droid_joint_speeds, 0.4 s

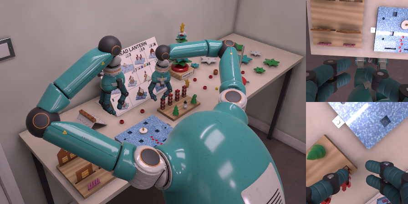R joints 126 82 -80 116 107 -87 10, 473 -210 119, 3 5 -100, 62 78 6, 23, tips 0 -20 144, 12 20 146, -12 20 146. L joints 139 69 -50 115 -48 115 3, 342 147 306, 0 0 -100, 0 -100 0, 17, tips 0 17 145, 12 -17 147, -12 -17 147. Torso joints 330. Base. Camera -364 642 937, 59 -57 -58, -69 -72 0

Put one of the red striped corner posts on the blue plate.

[-0.10, 0.19, -0.05, -0.10, -0.07, 0.05, -0.05, 0.78, 0.000, -0.008, 0.003, 0.000, 0.009, 0.003, 0.000, 0.006, 0.003, 0.00, 0.00, 0.00, 0.00, 0.00, 0.00, 0.00, 0.87, 0.000, 0.000, 0.000, 0.000, 0.000, 0.000, 0.000, 0.000, 0.000, 0.000, 0.000, 0.000, 0.000]
